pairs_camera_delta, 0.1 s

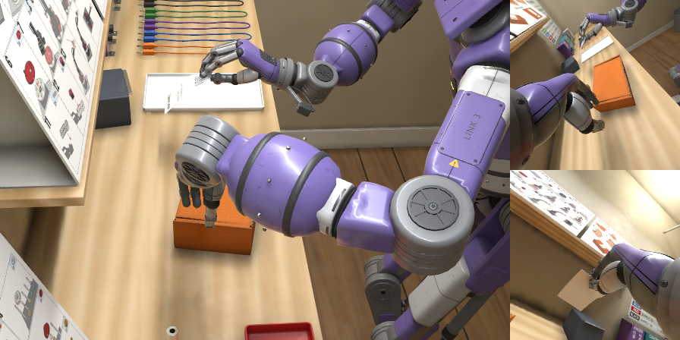R -92 -184 1421, -94 29 15, -33 -73 -60, 0, tips 15 42 124, 20 54 125, 4 53 125, -12 49 121. L -75 62 1141, -3 78 62, 24 61 -76, 34, tips 15 -22 124, 21 -71 125, 4 -72 125, -13 -72 122. Base. Camera 909, 4 -78 -62

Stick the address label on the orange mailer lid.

R: position x=+22 y=+30 z=-37 rotation rx=-0.2 ry=+1.8 rz=+2.5 grip=+1 thumb thumb_x=+1 thumb_y=+10 thumb_z=-4 index index_x=+0 index_y=-8 index_z=-3 middle middle_x=-1 middle_y=-4 middle_z=-2 ring ring_x=+0 ring_y=+0 ring_z=+0 | L: position x=+0 y=+0 z=+0 grip=-1 thumb thumb_x=+0 thumb_y=+0 thumb_z=+0 index index_x=+0 index_y=+0 index_z=+0 middle middle_x=+0 middle_y=+0 middle_z=+0 ring ring_x=+0 ring_y=+0 ring_z=+0 | base forward=+0 left=+0 turn_left=+0.0
